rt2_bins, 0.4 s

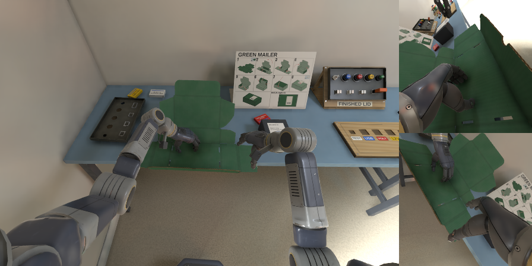R 512 -160 927, 1 0 -100, 87 50 1, 94, tips 30 1 126, 21 108 123, 4 111 125, -13 113 119, -30 109 99. L 597 93 817, 1 0 -100, -23 97 -1, 55, tips 16 -13 123, 21 -84 125, 4 -82 125, -12 -84 121, -27 -86 109. Base. Camera 108 4 1502, 66 4 -75, 6 -100 0

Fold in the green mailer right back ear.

0 144 124 127 128 128 128 35 124 136 128 128 119 130 128 117 128 128 116 129 129 119 133 128 128 128 128 128 128 106 128 128 128 128 128 128 128 128 128 128 128 128 128 128 128 128 128 128
